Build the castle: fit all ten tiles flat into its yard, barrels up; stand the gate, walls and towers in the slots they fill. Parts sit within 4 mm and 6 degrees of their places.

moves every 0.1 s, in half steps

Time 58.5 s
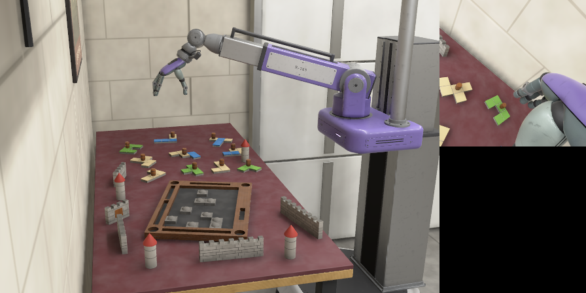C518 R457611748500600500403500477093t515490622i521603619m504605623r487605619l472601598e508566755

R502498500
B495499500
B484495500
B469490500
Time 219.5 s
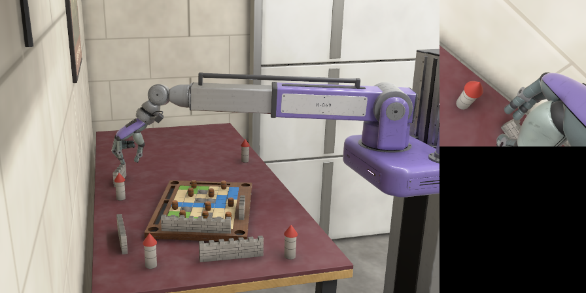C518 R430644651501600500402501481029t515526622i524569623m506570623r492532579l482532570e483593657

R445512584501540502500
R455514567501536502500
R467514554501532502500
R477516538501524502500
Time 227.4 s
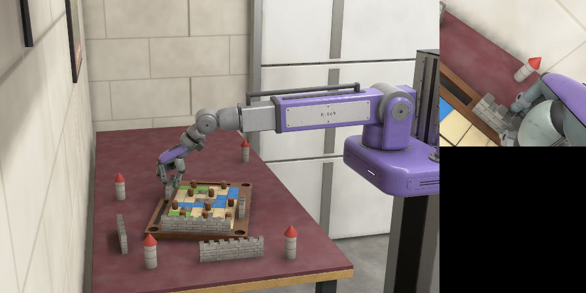C518 R466657630498600500400498501010t515534622i523560622m506559623r492528565l484531556e520606635

Rt500500499i500501500r500500499
Rt500500499i500501500m500501499r500500499
Rt500497500i500503501m500503500
Rt500493500i500507500m500508500r500500503l500500502
Rt500494500i500506500l499500508
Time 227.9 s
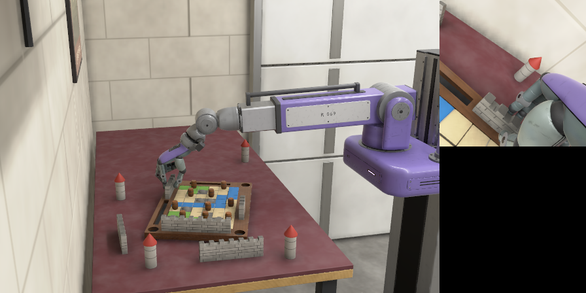C518 R466657630498600500400498501016t514532622i523563623m506562623r492528565l484531556e520606635

Rt500497500r499502509l499500507
Rl499501510
R500494502t501500500r499501505
R500484502t501498500i501502500m500502500r500501503l500501505
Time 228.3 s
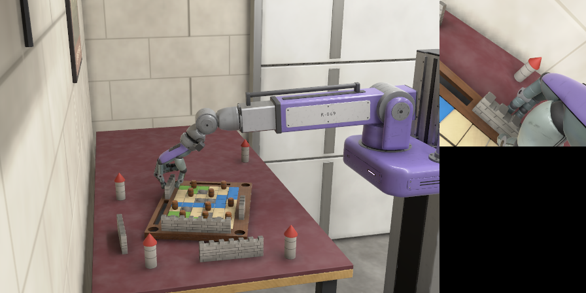C518 R466657630498600500400498501026t514527622i523568623m506568623r492530575l482531566e520605635

R500468500r500501503
R498452491500498500500l500501502
R493440476500496500500l500501502
R480446444500492500500l500501502
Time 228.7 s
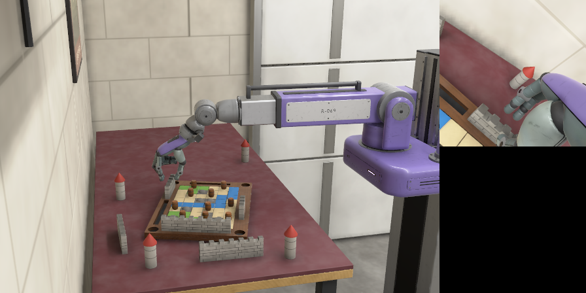C518 R465648628498600500400498500029t515525622i524570623m506570623r492531578l482532569e519599634

R469460415500488500500
R461476396500488500500
R460484392500488500500
R460490390500488500500
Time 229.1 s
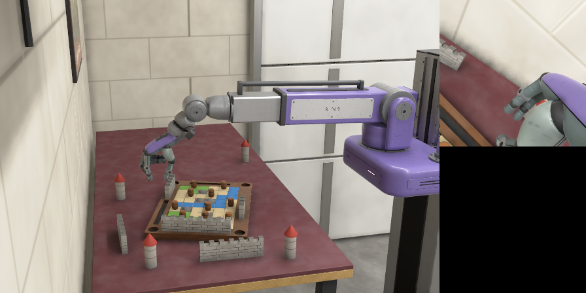C518 R458642608499600500400499492029t515525622i524570623m506570623r492531578l482532570e510593619

R460494392498488500500
R460496390498488500500
R462500392498490500500
R462506392500490500500
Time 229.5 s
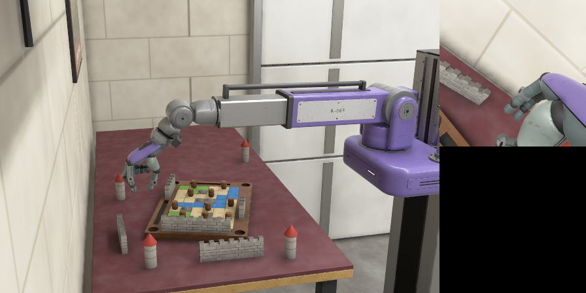C518 R449642585500600500401500484029t515525622i524570623m506570623r492531578l482532570e500593601

R461510394500488500500
R465514405498488500500
R470518419498488501500
R479524442498492501500
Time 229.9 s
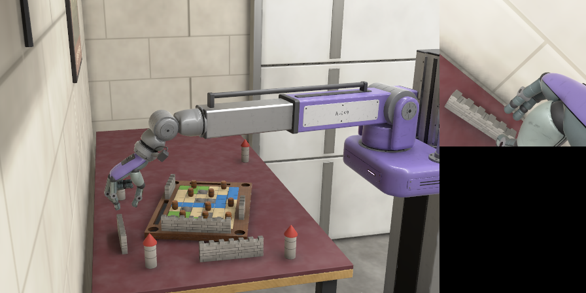C518 R443645567501600500403501477029t515525622i524570623m506570623r492531578l482532570e491595585

R488524464500494502500
R495516485
hold
R501498502498500500500
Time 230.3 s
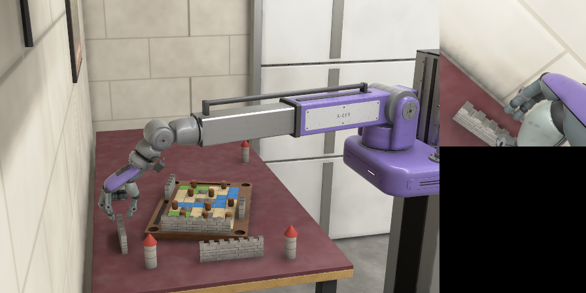C518 R440649560500600501404500474029t515525622i524570623m506570623r492531578l482532570e489599581

hold
hold
R501512502
R503524503
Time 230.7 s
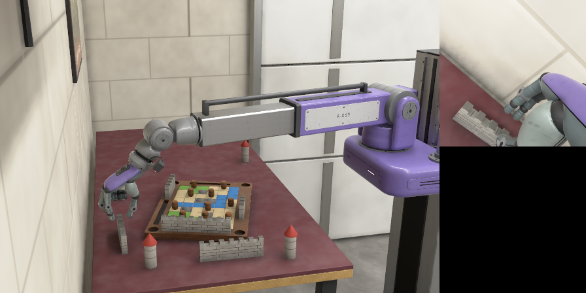C518 R440649560500600500404500473029t515525622i524570623m506570623r492531578l482532570e489599581

R503530503
R501524502
R501526502
R501526502t500501500i500499500m500498500
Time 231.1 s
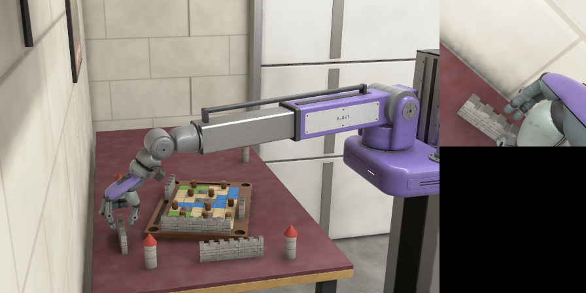C518 R440656560500600500404500474029t515525622i524570623m506570623r492531578l482532570e489605581

R501520502t500504500i500496500m500495500
R501512502
R501506502t500504500i500496500m500495500
R501504502t500504500i500496500m500495500
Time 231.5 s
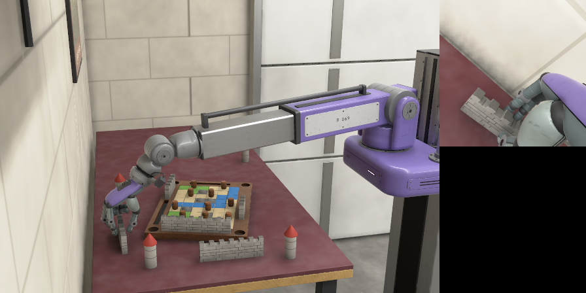C518 R440660560500600500404500474021t515529622i524566623m506565623r492531578l482532570e489608581

Ri500496500m500495500
Rt500504500i500495499m500495500
Rt500504500i500495499m500495500
Rm500495500
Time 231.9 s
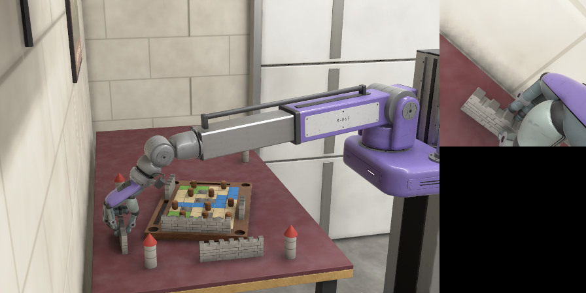C518 R440660560500600500404500474012t516533622i524560622m506560623r492531578l482532570e489608581

Rt499499500i500499500m501500500
Rt500504499i499502501m500497499
Rt501513496i499499500m500494497r500499497l501500498
Rt502520492i498494498m499489495r500499496l501499496
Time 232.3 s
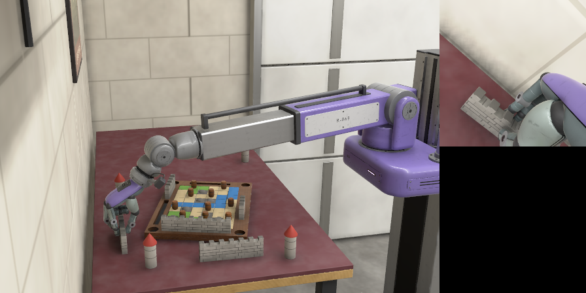C518 R440660560500600500404500474011t516534622i524561623m506559623r492531578l482532570e489608581

Rt502520491i498492497m499488494r500499496l502499496
R501496502t502520492i498490497m499486494r500499496l502499496
R501496504r500499496l502500496
Rt501519493r500499496l501499496
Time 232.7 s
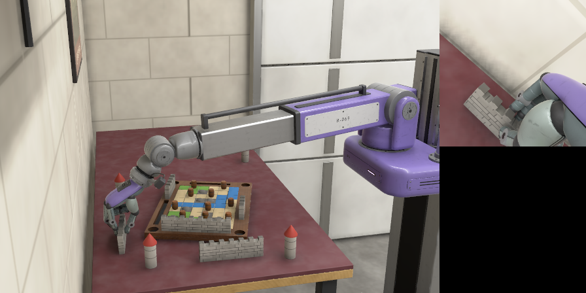C518 R440660560500600500404500474009t517536621i523561622m506558623r492530573l483531564e489608582

Rt500519492r500499496l501499496
Rr500499496l500499496
hold
R501492502r500499496
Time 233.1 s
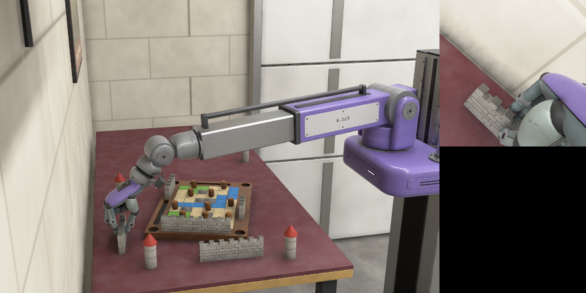C518 R440660561500600500404500474009t516535622i523560622m507558623r492529569l483530559e489608582

R501482502r500499496l500501499
R506468508500504500500
R512456517500512498500
R522450536501526496500
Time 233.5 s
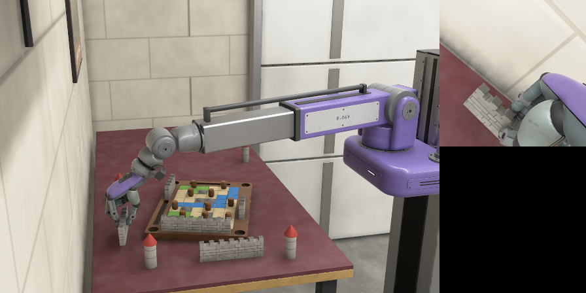C518 R441654563501600500402501479009t516535622i523560622m507558623r492528566l483531558e490604582

R538450558503542495500i500491498r500501498l501500499
R549454577503552495500
R555458587503554495500
R558466592501552494500
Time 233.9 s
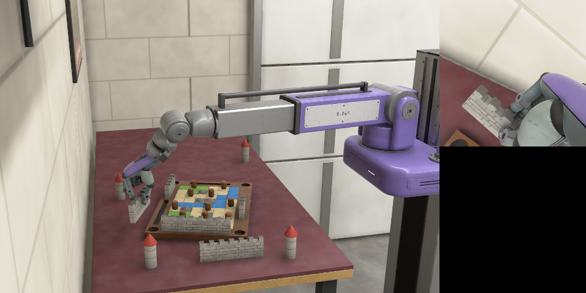C518 R450646576504600501401504509009t516535622i524559622m507558623r492528565l484531556e499595587

R559470596502550492500i498493498r499501498
R561474599502548492500
R561478599502546492500
R561480599499546494500
